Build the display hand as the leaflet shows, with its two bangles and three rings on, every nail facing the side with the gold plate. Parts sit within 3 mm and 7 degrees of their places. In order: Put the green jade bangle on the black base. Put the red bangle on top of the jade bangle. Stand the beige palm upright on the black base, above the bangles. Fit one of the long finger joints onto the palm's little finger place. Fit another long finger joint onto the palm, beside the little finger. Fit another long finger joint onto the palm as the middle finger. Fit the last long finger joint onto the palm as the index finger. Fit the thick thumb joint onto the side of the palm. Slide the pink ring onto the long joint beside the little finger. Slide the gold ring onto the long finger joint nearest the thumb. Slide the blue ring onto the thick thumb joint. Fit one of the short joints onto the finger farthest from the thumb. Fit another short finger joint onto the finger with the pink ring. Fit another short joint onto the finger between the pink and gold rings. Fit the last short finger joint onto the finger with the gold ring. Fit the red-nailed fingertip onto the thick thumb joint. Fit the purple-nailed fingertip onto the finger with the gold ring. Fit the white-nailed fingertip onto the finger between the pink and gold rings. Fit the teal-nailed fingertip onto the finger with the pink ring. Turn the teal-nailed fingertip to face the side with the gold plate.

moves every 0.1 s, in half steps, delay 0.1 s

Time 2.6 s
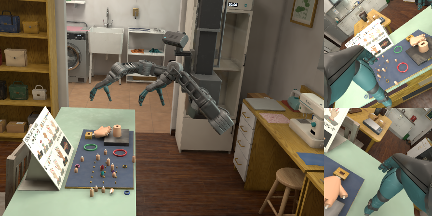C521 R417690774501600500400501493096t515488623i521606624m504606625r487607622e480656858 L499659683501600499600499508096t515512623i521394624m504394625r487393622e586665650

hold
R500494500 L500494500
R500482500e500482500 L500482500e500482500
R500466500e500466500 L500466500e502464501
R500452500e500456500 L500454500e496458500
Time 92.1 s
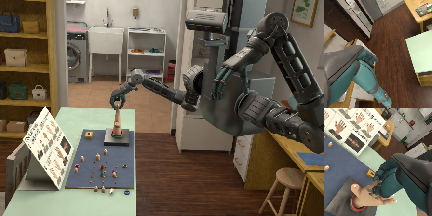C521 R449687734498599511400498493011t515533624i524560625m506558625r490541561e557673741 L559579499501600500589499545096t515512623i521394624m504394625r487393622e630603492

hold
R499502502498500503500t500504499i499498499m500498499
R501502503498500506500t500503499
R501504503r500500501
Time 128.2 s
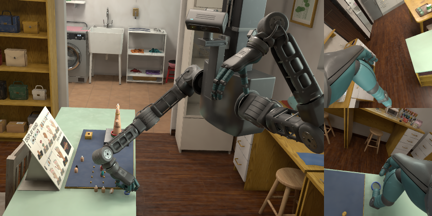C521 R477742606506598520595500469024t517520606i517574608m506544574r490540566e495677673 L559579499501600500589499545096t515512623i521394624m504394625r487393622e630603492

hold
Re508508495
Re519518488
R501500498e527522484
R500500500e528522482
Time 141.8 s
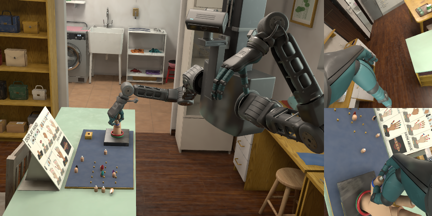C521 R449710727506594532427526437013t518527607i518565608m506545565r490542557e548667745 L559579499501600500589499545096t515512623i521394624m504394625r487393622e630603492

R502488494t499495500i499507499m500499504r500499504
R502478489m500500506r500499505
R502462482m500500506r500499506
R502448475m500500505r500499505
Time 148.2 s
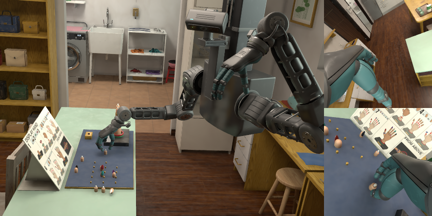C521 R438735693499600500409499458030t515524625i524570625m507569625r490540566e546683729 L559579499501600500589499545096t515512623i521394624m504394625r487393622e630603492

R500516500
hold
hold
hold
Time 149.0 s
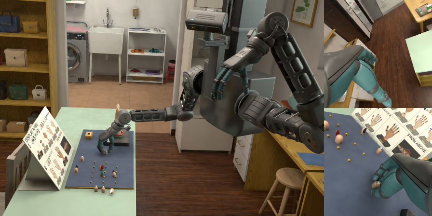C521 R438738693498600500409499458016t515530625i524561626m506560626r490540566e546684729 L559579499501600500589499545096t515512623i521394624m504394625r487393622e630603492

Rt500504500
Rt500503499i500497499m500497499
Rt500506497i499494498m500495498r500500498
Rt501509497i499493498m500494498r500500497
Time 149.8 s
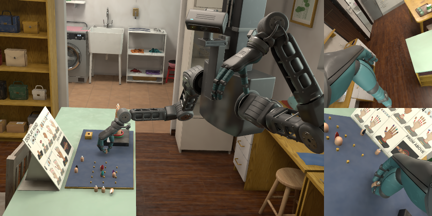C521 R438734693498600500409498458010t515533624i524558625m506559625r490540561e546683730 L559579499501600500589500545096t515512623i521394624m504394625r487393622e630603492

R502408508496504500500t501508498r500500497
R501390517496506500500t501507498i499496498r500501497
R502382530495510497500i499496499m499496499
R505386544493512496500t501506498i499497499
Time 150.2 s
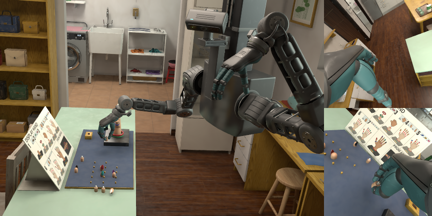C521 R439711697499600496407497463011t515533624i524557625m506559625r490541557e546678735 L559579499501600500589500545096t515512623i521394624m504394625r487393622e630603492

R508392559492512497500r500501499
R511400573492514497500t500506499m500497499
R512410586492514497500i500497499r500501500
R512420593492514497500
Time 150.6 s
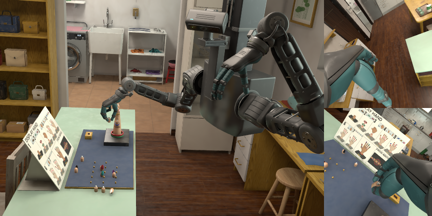C521 R441689712500600490404497473011t515532624i523557625m506558625r490542557e546674739 L559579499501600500589500545096t515512623i521394624m504394625r487393622e630603492

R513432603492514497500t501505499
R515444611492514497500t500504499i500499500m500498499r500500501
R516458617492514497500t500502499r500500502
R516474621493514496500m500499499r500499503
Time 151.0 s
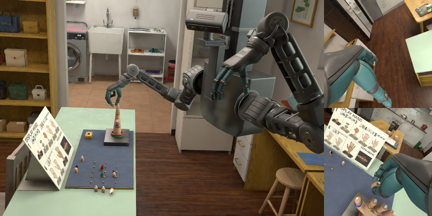C521 R444677735500599484401497483011t515532624i524558626m506559625r490542558e546671742 L559579499501600500589500545096t515512623i521394624m504394625r487393622e630603492

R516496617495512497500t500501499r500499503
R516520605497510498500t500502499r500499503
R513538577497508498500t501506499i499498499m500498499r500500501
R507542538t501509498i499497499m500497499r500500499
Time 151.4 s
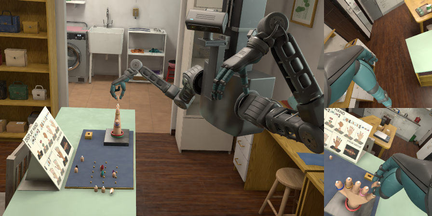C521 R447679757500598480400498491011t515532624i524557626m506559625r490541561e547670743 L559579499501600500589499545096t515512623i521394624m504394625r487393622e630603492

R502532511500502500500t501510497i499496498m500496498r500500497
R500516500500502500500
Rt501508498m500495498r500501497
R500500500
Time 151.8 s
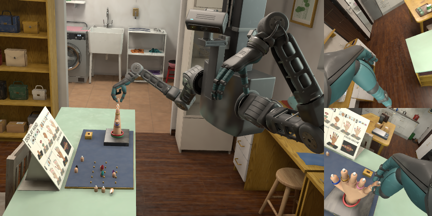C521 R447684758500598479400498492010t515533624i524557625m506559625r490541558e548671742 L559579499501600500589499545096t515512623i521394624m504394625r487393622e630603492

Rt501509498i499495499
R500502500499500502500t500510497r499501499
R497504501498502506500
R496504500497502508500t500507498
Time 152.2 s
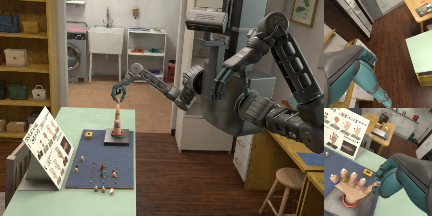C521 R447684758498598479400496493010t515533624i524557625m506558625r489543556e548672741 L559579499501600500589500545096t515512623i521394624m504394625r487393622e630603492

R498506499t501506499i499496499m500496499
R498506499t500505499i499497499
R501508498m500497499
R502510497t500504499i500498499m500498499r501499501
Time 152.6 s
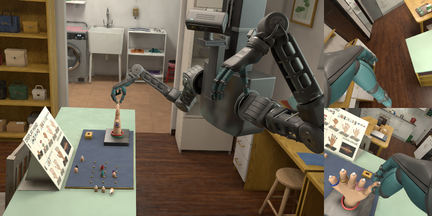C521 R446685758496597478400494493011t515532624i523557625m507558625r489543556e549673740 L559579499501600500589500545096t515512623i521394624m504394625r487393622e630603492

R502512497t500503499i500499499r501499503
R499512497t500502499r500499504
R499508497t500502500i500499500
Rt501505499r500499502
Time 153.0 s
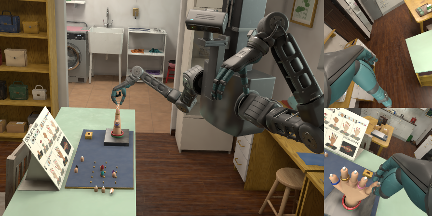C521 R447688757496597478400494493012t515531624i524557625m507558625r490542560e549674739 L559579499501600500589500545096t515512623i521394624m504394625r487393622e630603492

R500504500t501508498i499497499m499497499r500499500
Rt501506498r500500498
Rt500504499i499498499
Rr500501499
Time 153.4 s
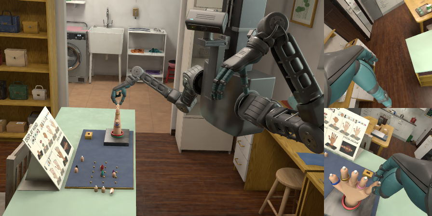C521 R447688757496597478400494493011t515532624i523557625m506558625r490541559e549674739 L559579499501600500589500545096t515512623i521394624m504394625r487393622e630603492

Rt500502500i500499500m500499500
Rt500501500i501500500m500501500r500500501
Rt500498500i500502500m500502500r500499501
Rt500496500i500504500m500504500
Rt500491500i499512500m500511500r500499502
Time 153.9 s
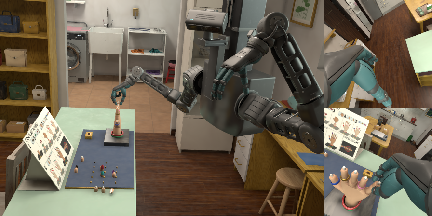C521 R447688757496597478400495493014t515530624i524559625m506560625r490541560e549674739 L559579499501600500589499545096t515512623i521394624m504394625r487393622e630603492

Rt500494500i500510500m500509500r500499504
Rt500497500r500500504
Rr500500504
R500492500m501500500
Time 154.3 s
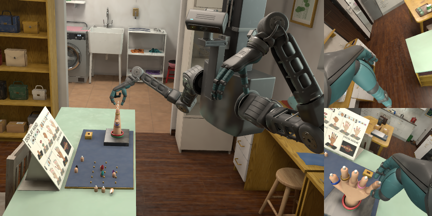C521 R447688757496597478400494493030t515524624i524569625m506569625r490540564e549674739 L559579499501600500589499545096t515512623i521394624m504394625r487393622e630603492

R500480504
R496462502
R490442494503500499500
R476444463
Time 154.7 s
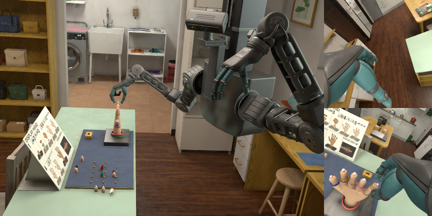C521 R446682757496598478400495493030t515524624i524569625m507569625r490540566e547672741 L559579499501600500589499545096t515512623i521394624m504394625r487393622e630603492

R459466422504500500500
R453496395506500499500
R451522386506500499500
R452538389507500500500
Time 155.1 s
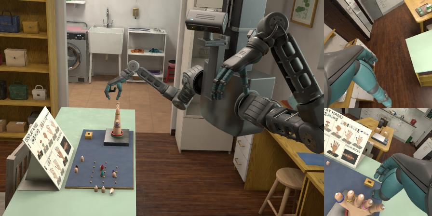C521 R438677740497598482400496493030t515524624i524569625m507569625r490540566e542671741 L559579499501600500589499545096t515512623i521394624m504394625r487393622e630603492

R455546391507500500500
R457552392506500502500
R458556395506500502500
R459560396507498500500
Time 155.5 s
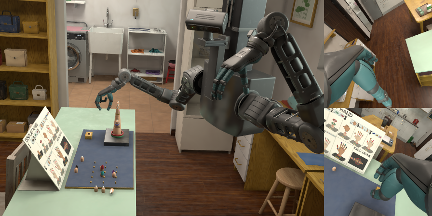C521 R428688717497599488400496493030t515524624i524569625m507569625r490540566e536673739 L559579499501600500589499545096t515512623i521394624m504394625r487393622e630603492

R458562398507498500500
R459566401507500500500
R462572403507500500500
R463576405506500502500
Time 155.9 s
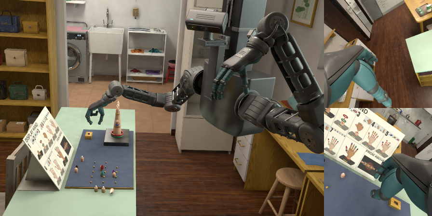C521 R419702695498600494400498492030t515524624i524569625m507569625r490540566e525675732 L559579499501600500589499545096t515512623i521394624m504394625r487393622e630603492

R464580407506500502500
R466582415506500502500
R472584425504500500500
R480576445504500500500
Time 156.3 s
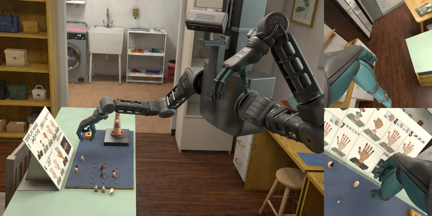C521 R412719676498600499400498492030t515524624i524569625m507569625r490540566e517681719 L559579499501600500589499545096t515512623i521394624m504394625r487393622e630603492

R489560469
R496536488
R499516497
hold
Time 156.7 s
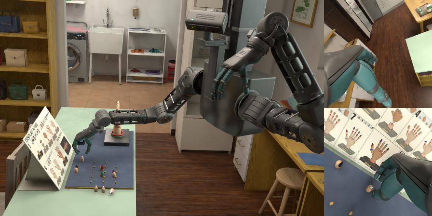C521 R410730670498600500400498492030t515524624i524569625m507569625r490540566e516684714 L559579499501600500589499545096t515512623i521394624m504394625r487393622e630603492

hold
hold
R502512501
R502524501
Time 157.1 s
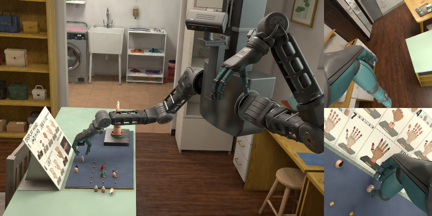C521 R410732670498600500400498492030t515524624i524569625m507569625r490540566e516684714 L559579499501600500589500545096t515512623i521394624m504394625r487393622e630603492

R502532501
R500530500
R500524500
R498516499
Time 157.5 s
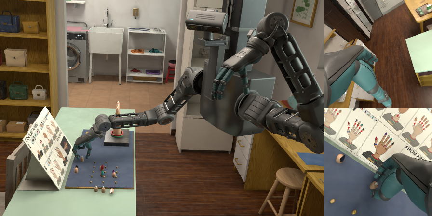C521 R410737670498600500400498492030t515524624i524569625m507569625r490540566e517685712 L559579499501600500589499545096t515512623i521394624m504394625r487393622e630603492

R500510500
hold
hold
hold
Rt500510500i500490500m500490500
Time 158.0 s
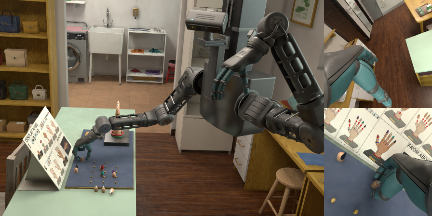C521 R410738670498600500400498492030t515524624i524569625m507569625r490540566e517685712 L559579499501600500589500545096t515512623i521394624m504394625r487393622e630603492

Rt500505500i500498500m500498500
Rt500503500i500497500m500497500
Rt500504500i500496500m500496500
Rt500504500i500495500
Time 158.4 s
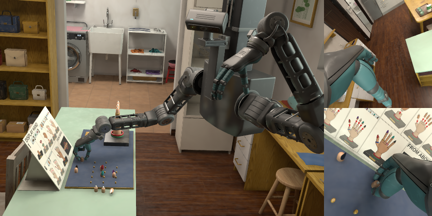C521 R410738670498600500400498492018t515530624i524563626m507563625r490540566e517685712 L559579499501600500589500545096t515512623i521394624m504394625r487393622e630603492

Rt500502500i500498500m500499500
Rt500505499i499498499m499498499
Rt501509497i499496498m499496498r500500497
Rt501511496i499494498m500494497
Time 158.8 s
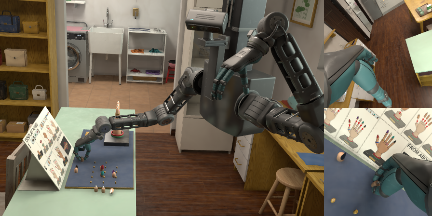C521 R410738670498600500400498492011t515534624i523560625m506560625r490540565e517685712 L559579499501600500589499545096t515512623i521394624m504394625r487393622e630603492

Rt501510497m500495498r500500497
R500492500r500500497
R500480500
R503464507r500501497
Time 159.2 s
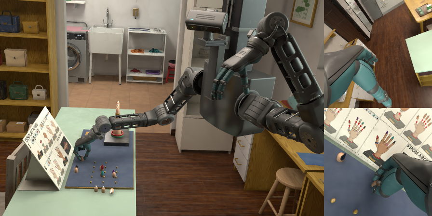C521 R410736670498600500400498492010t515535624i524560625m506560625r490540561e517685713 L559579499501600500589499545096t515512623i521394624m504394625r487393622e630603492

R508446517r500501497
R516428534498500499500
R523416553r500501498
R532416570498500499500
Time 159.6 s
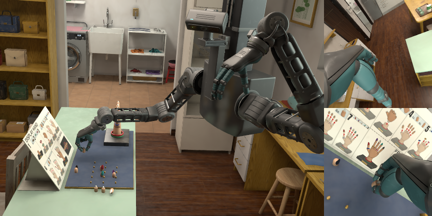C521 R413722677498600499400498492010t515535624i524560625m506560625r490542558e519681721 L559579499501600500589500545096t515512623i521394624m504394625r487393622e630603492

R536418577497500498500
R539422581t500509497r500501499
R540426582497500498500
R541430585496500500500
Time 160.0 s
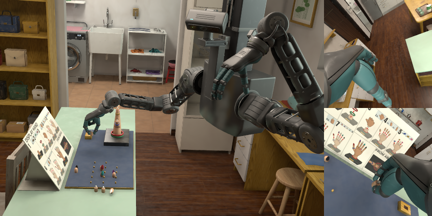C521 R422703696498600497400498492010t515535624i524560625m506560625r490543556e528674735 L559579499500600500589500545096t515512623i521394624m504394625r487393622e630603492

R541432588
R540436589498500499500
R540438589497500498500
R544440592
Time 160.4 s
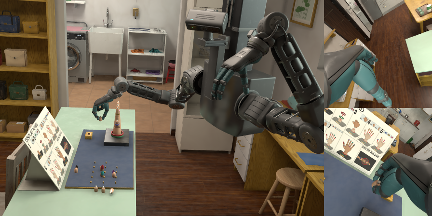C521 R430690713498600494400498492010t515535624i524560625m506560625r490543556e538670741 L559579499500600500589500545096t515512623i521394624m504394625r487393622e630603492

R544444594498500499500
R546448595498500499500
R545452597497500498500
R546464595
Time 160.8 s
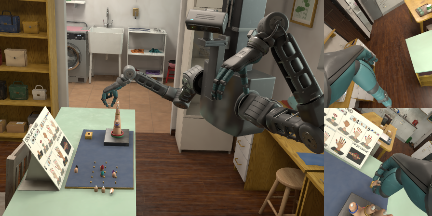C521 R440679734498600492400498492010t515535624i524560625m506560625r490543556e546670743 L559579499500600500589500545096t515512623i521394624m504394625r487393622e630603492

R544478592498500499500
R536500570
R522520540t501505498i499497499m500497499
R509524515
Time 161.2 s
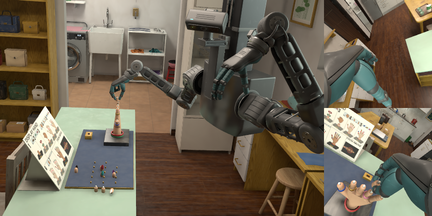C521 R447678749498600491400498492011t515534624i524560625m506560625r490543556e551670743 L559579499501600500589500545096t515512623i521394624m504394625r487393622e630603492

R502512504t501506499
hold
hold
R500500500
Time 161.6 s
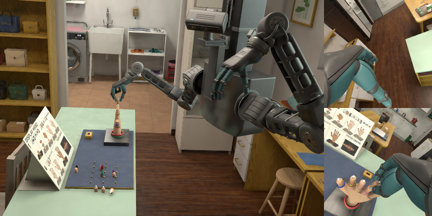C521 R448679750499600492400498492011t515534624i523560625m506560625r490543556e551671742 L559579499501600500589500545096t515512623i521394624m504394625r487393622e630603492

R500502500
R498504499
R498508499
R501512498
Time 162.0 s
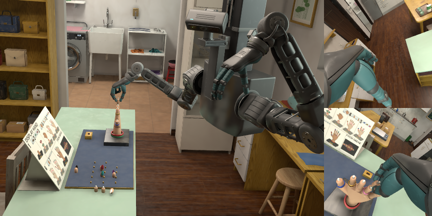C521 R447680749499600492400498492011t515534624i523560625m506560625r490543556e551671742 L559579499501600500589500545096t515512623i521394624m504394625r487393622e630603492

R501514498
R501514498
R498512499t500505498m500498499r500500501
R500510500
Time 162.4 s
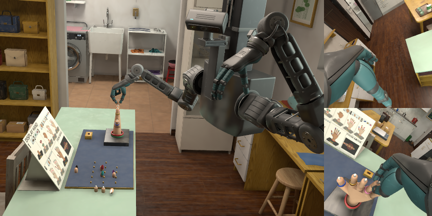C521 R448683749499600492400498492011t515534624i523560625m506560625r490543556e552672741 L559579499501600500589499545096t515512623i521394624m504394625r487393622e630603492

R500506500501500503500
Rt500506498
R501500498500500500500
hold
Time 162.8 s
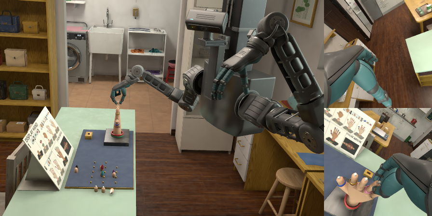C521 R448684749498600492400497492011t515534624i523560625m506560625r490543557e553673741 L559579499501600500589500545096t515512623i521394624m504394625r487393622e630603492

Rm500497499r500500499
Rt500505499i500498500m500498500
Rt500502500i500499500m500499500r500499500
R500500500t500499500i500501500m500501500r500500501
R500498500t500497500i500503500m500503500
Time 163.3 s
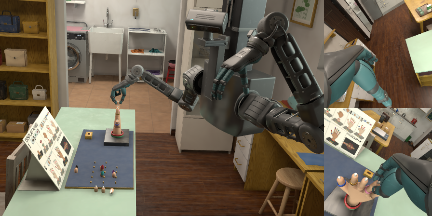C521 R448684749498600492400497492012t515533624i523561625m506560625r490543557e553672741 L559579499501600500589500545096t515512623i521394624m504394625r487393622e630603492

R500496500t500495500i500505500m500505500
R499488502t500492500i500508500m500508500r500499503
R499480497i500506500r500499505
R501472477500498500500r500499505e497490508
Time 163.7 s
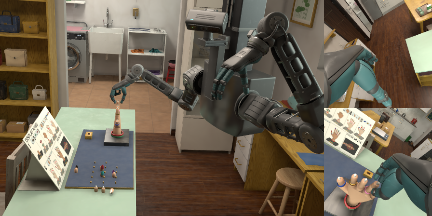C521 R448681749498600492400497492028t514526624i523568625m506568625r490542560e552672742 L559579499501600500589499545096t515512623i521394624m504394625r487393622e630603492

R500470451500494500500r500499505
R500484417500492500500r500499504
R499500390502490501500
R500514377502486501500r500499501
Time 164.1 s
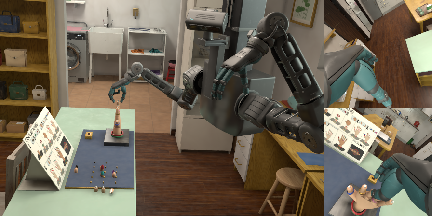C521 R448678732498600493401497486030t514524624i523569625m506569625r490541566e552672741 L559579499501600500589499545096t515512623i521394624m504394625r487393622e630603492

R500522377500484500500
R500528380500484500500
R499532381502484501500
R500534380502484501500e481500500
